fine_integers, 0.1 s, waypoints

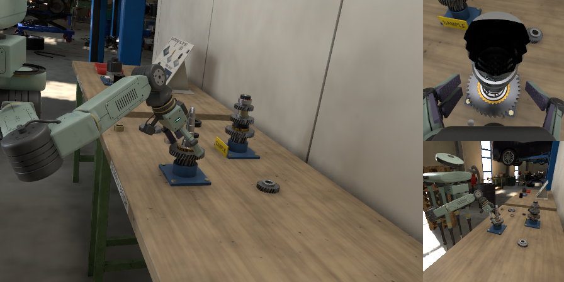R 690 -50 91, 55 22 -81, 37 -93 0, 118. Base. Camera 458 -1205 496, 24 92 -30, 97 -21 14
68975,-5025,9122,-28261,-5484,-9259,11776,0,0,0

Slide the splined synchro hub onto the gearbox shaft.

65626,-6359,11122,-28240,-5632,-9244,11777,27,1,-3
